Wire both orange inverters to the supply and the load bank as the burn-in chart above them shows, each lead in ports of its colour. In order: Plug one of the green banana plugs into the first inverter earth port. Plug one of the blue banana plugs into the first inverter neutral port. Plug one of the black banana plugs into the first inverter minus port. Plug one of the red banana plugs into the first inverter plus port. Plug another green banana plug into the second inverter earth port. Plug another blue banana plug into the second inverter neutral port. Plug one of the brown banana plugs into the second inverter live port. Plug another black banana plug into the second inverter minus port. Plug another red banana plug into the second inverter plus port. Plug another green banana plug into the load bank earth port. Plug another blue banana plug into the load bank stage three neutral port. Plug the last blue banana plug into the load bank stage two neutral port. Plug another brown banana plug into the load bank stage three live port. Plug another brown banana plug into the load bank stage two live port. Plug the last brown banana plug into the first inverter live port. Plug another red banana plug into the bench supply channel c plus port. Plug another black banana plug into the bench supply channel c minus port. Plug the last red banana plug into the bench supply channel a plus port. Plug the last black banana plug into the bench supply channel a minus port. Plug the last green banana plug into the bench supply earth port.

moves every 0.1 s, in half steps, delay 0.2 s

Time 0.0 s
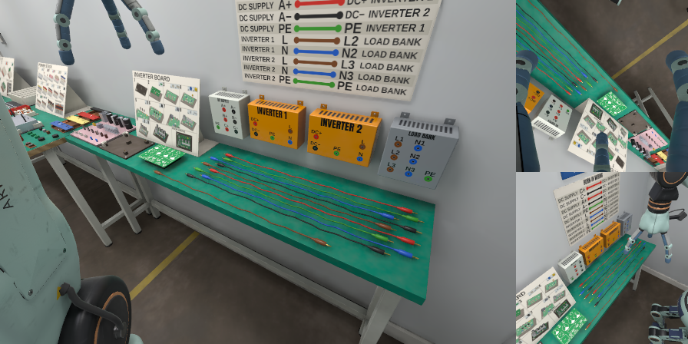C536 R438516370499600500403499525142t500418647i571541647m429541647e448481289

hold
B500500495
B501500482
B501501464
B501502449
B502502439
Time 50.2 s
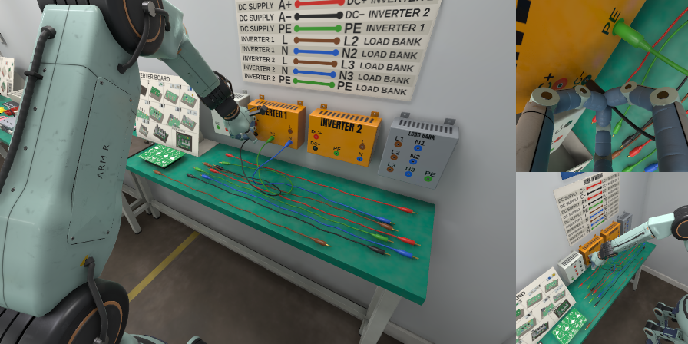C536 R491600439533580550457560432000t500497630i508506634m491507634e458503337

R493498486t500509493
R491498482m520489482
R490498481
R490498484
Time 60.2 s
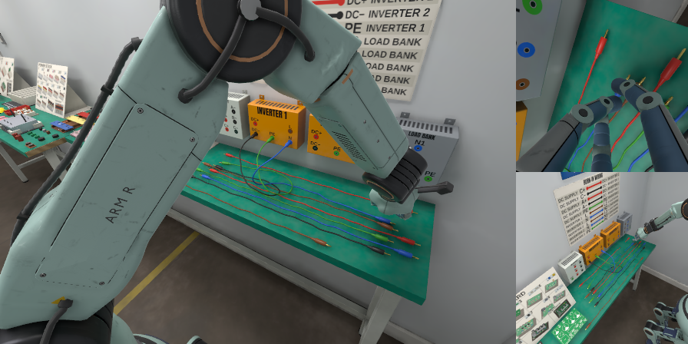C536 R582612361543576548449565443026t500524637i515513654m483509654e495505311

Rt500494505i495496495m503499498
Rt500487509i495494485m504498486
Rt500476513i501496468m502500467
Rt500479509i509501461m498502459
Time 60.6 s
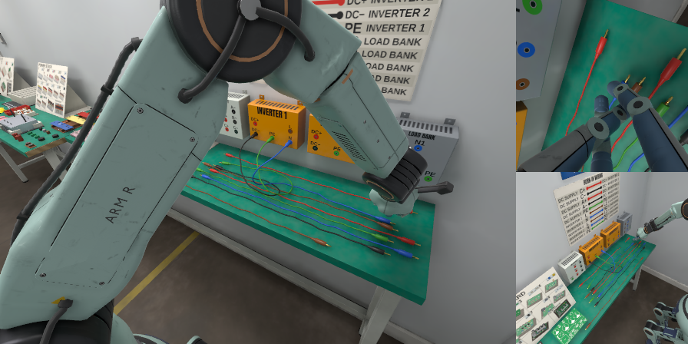C536 R582612361543576548449565443021t500528635i508509652m487507654e495505311

Rt500481507i510505468m493505470
Rt500483508
Rt500490504i503503496m497503492
Ri501501498
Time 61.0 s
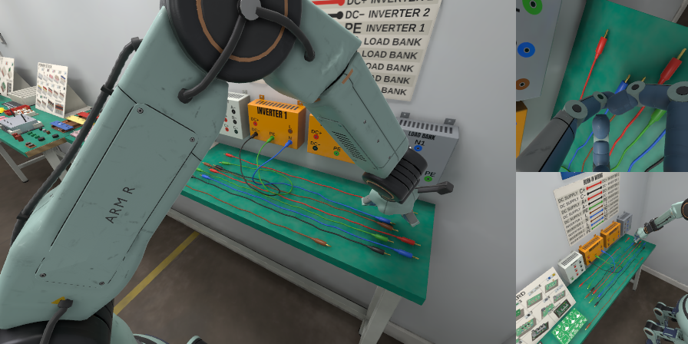C536 R582612361543576548449565443010t500506644i515508613m486508614e495505311

R502500501m498501497
R508504512
R515512526498502499500
R525532542
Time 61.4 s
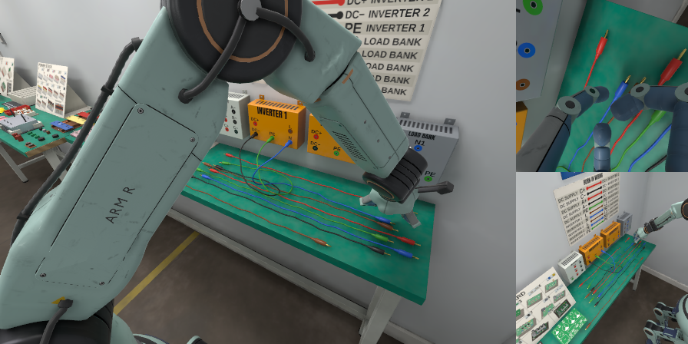C536 R582612362543576548449565443010t500501646i516509609m484510609e495506311

R530548548499500502500
R526542537
R516524524501498498500
hold
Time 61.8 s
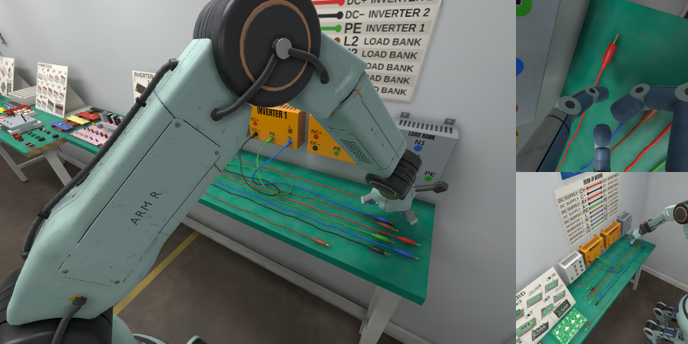C536 R587619369543577547448564443010t500501647i516509609m483510608e501513316

R503500503
hold
R500500500
R500502503499500502500
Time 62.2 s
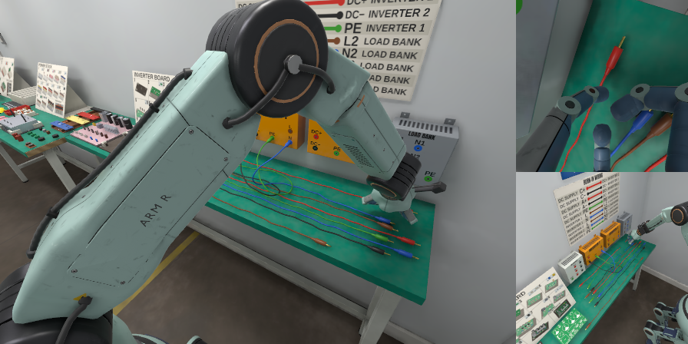C536 R589622372543577548449564443010t500500647i516509609m483510608e503516317

R511510515495500506500
R524520525491500508500
R524522525499500502500
R515518520508500494500
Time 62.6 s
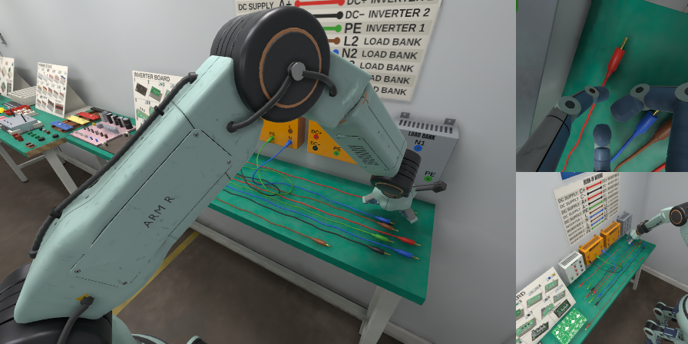C536 R591623374540579546448561441010t500500647i516509609m483510608e504518318

R508514512504500495500
R503510505496500502500
R500508503493500505500
R501504498493502505500
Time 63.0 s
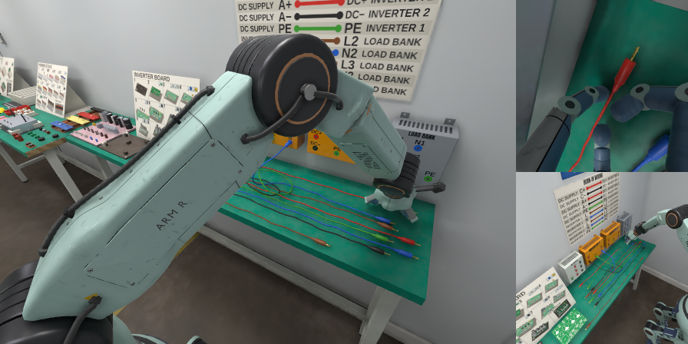C536 R594627378541578547448563441010t500500647i516509609m483510608e507524321

R496502492
R493502486499500502500
R490502484
R490502484
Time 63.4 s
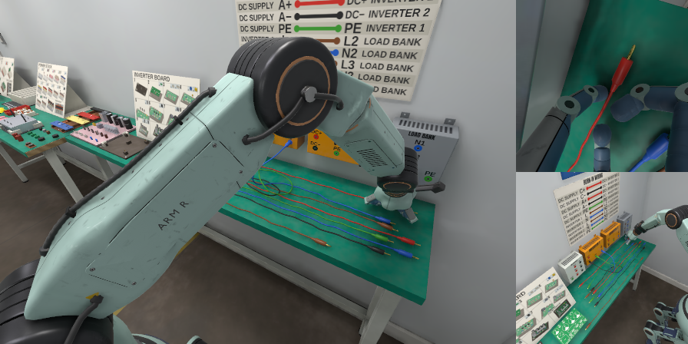C536 R593628377539581544446559440010t500499647i516509609m483510608e507524321

R490502484
R490502487
R493500489t500503498
R495500493
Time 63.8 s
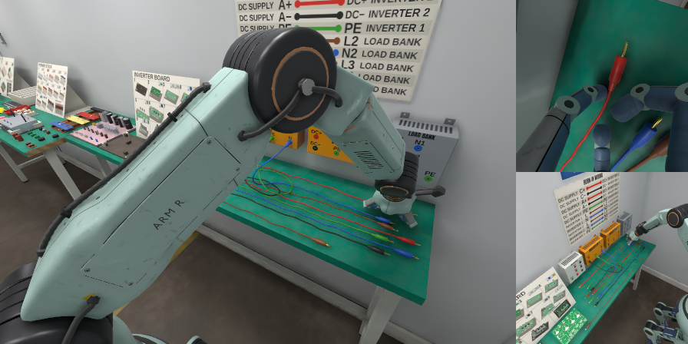C536 R591628374539581544446559440011t500498648i516509609m483510608e506522320

R497502497
hold
hold
hold
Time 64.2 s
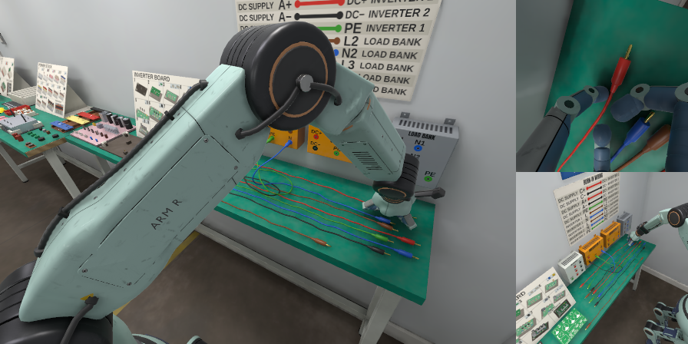C536 R590628373539581544446559440010t500500646i516509609m483510608e506521319

hold
hold
hold
hold
